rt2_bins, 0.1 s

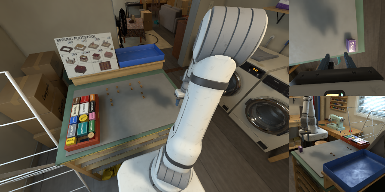R 379 -245 135, 1 0 -100, -10 -99 0, 47. Base. Camera 0 126 715, 65 -20 -73, -30 -95 0

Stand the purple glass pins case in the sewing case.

0 129 114 122 128 128 126 146 128 128 128
